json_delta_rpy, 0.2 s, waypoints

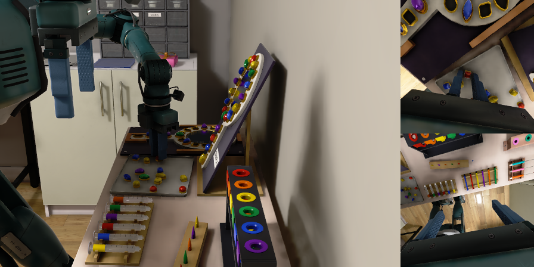R 301 -294 1122, 0 0 -100, 0 -100 0, 110. L 364 203 827, 0 0 -100, 65 -76 0, 22. Base. Camera 458 -885 1290, 1 94 -35, 100 -1 1

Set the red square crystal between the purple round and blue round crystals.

{"right": {"position": {"x": -0.1, "y": 0.0, "z": 0.1}}, "left": {"position": {"x": 1.0, "y": 0.2, "z": -3.0}}}
